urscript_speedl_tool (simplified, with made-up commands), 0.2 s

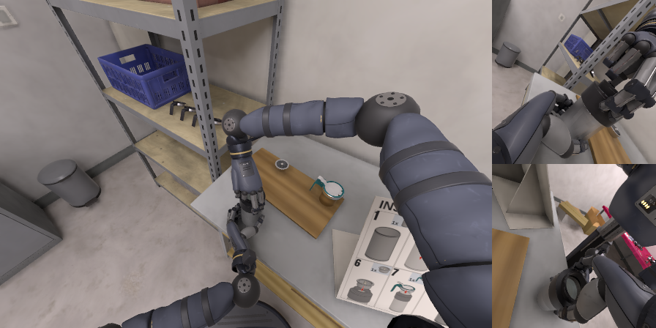R 18 480 302, 0 100 0, 28 0 -96, 70, tips 15 3 124, 24 88 125, 6 88 125, -10 43 56, -22 42 51. L 16 566 297, 53 19 82, 84 0 -54, 63, tips 15 -9 124, 21 -87 125, 4 -87 125, -12 -87 122, -28 -82 109. Camera 616, 0 74 67, 100 0 0

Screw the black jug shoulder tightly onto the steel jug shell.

right: speedl(in_tool([0.000, 0.003, -0.004, -0.01, 0.03, 0.37]), a=5)
right: rq_move(110)
right: set_thumb([0.000, 0.000, 0.000])
right: set_index([0.000, 0.000, 0.000])
right: set_middle([0.000, 0.000, 0.000])
right: set_ring([0.000, 0.000, 0.000])
right: set_little([0.000, 0.000, 0.000])
left: speedl(in_tool([-0.001, 0.004, -0.004, 0.13, 0.00, -0.02]), a=5)
left: rq_move(127)
left: set_thumb([0.000, 0.000, 0.000])
left: set_index([0.000, 0.000, 0.000])
left: set_middle([0.000, 0.000, 0.000])
left: set_ring([0.000, 0.000, 0.000])
left: set_little([0.000, 0.000, 0.000])
